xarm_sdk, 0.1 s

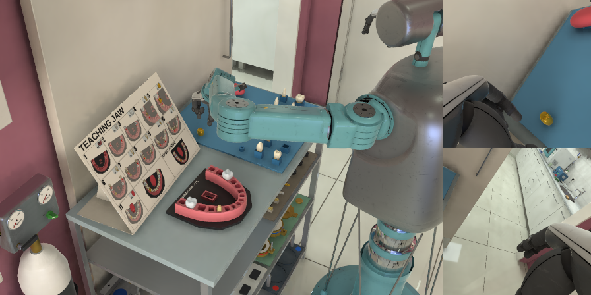R 400 -330 272, 0 0 -100, 98 -20 0, 96, tips 15 -12 123, 21 106 124, 4 106 125. L 601 290 109, -1 -1 -100, -100 3 1, 24, tips 15 -20 124, 15 -74 126, 6 -43 74. Base. Camera -495 1203 1133, 58 -52 -63, -67 -75 1
right.set_servo_cartesian([400.0, -329.7, 271.7, -180.0, 0.1, 78.6])
right.set_gripper_position(850)
right.move_thumb(15.0, -12.0, 123.1)
right.move_index(21.2, 105.6, 124.3)
right.move_middle(4.1, 106.3, 125.3)
left.set_servo_cartesian([600.5, 290.3, 109.4, 179.5, -0.4, -91.6])
left.set_gripper_position(208)
left.move_thumb(15.5, -20.1, 124.3)
left.move_index(15.2, -73.9, 125.5)
left.move_middle(6.2, -43.4, 74.0)
base.move(0.0, 0.0, 0.0)

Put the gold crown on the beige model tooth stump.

right.set_servo_cartesian([400.2, -329.7, 271.7, -180.0, 0.0, 78.6])
left.set_servo_cartesian([636.3, 275.2, 84.7, 179.9, 0.1, -88.1])
left.move_thumb(15.4, -20.3, 124.3)
left.move_index(15.3, -74.3, 125.5)
left.move_middle(6.2, -43.0, 73.4)
